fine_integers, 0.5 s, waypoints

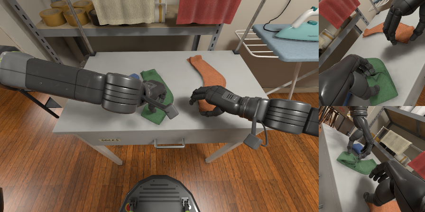R 409 -143 874, 30 34 -89, 58 67 45, 40, tips 15 19 125, 21 74 125, 4 75 125, -13 75 122, -27 77 109. L 421 6 874, 8 -4 -100, -89 45 -9, 34, tips 15 -23 124, 21 -71 125, 4 -71 125, -12 -71 122, -28 -73 109. Base. Head 0 46. Camera 154 -2 1251, 57 0 -82, 0 -100 0
40852,-14320,87433,10152,27195,6524,4043,1478,1904,12453,2117,7437,12539,387,7458,12505,-1260,7473,12168,-2740,7687,10947,42089,552,87397,-16102,26340,-1154,3352,1486,-2250,12415,2095,-7120,12515,371,-7083,12506,-1226,-7134,12176,-2785,-7324,10921,0,0,0,-14,7974

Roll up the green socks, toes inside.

40876,-14319,87414,10153,27199,6502,4042,1456,1950,12396,2111,7466,12504,389,7472,12507,-1225,7525,12137,-2702,7724,10941,40750,1396,87743,-15869,26210,-1691,3551,1500,-2229,12426,2045,-7132,12543,371,-7183,12506,-1226,-7234,12176,-2785,-7424,10921,-10,0,-2,-14,7971
